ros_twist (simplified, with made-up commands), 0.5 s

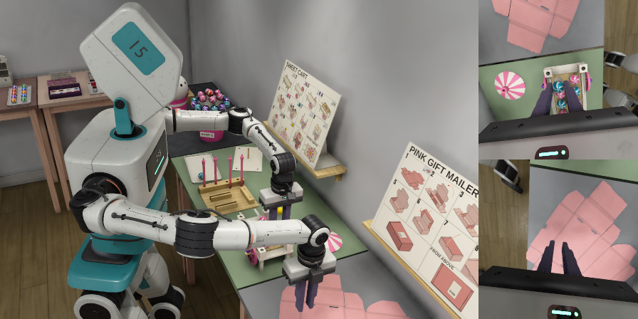R 583 -224 108, 0 0 -100, 89 45 0, 20. L 505 55 119, 0 0 -100, -89 -46 0, 30. Base. Camera 481 -1050 1054, -8 85 -52, 99 10 1

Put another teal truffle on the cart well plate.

right_twist: {linear: {x: 0.000, y: 0.000, z: 0.000}, angular: {x: 0.00, y: 0.00, z: 0.00}}
right_gripper: {position: 0.020}
left_twist: {linear: {x: -0.001, y: 0.000, z: -0.058}, angular: {x: 0.00, y: 0.00, z: -0.01}}
left_gripper: {position: 0.029}
cmd_vel: {linear: {x: 0.000, y: 0.000}, angular: {z: 0.000}}
